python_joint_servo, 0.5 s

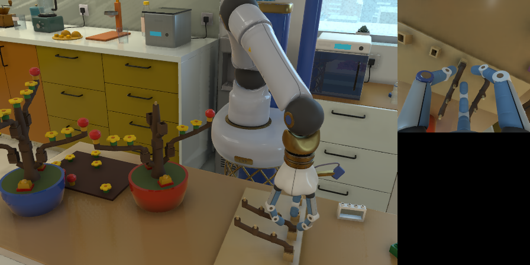R joints -1 46 38 90 -28 57 48, 510 232 70, -5 2 -100, 100 -2 -5, 33, tips 0 -24 147, 21 12 147, -21 13 146. Torso joints 503. Base. Camera 1198 289 585, -84 -35 -42, -39 92 1
arm.servo_j([-0.010, 0.798, 0.663, 1.567, -0.496, 0.994, 0.835])
arm.gripper.move(0.033)
arm.move_thumb(0.000, -0.024, 0.147)
arm.move_index(0.021, 0.012, 0.147)
arm.move_middle(-0.021, 0.013, 0.146)
torso.move(0.503)
base.move(0.000, 0.000, 0.000)

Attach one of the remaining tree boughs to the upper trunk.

arm.servo_j([-0.024, 0.829, 0.639, 1.582, -0.513, 0.948, 0.847])
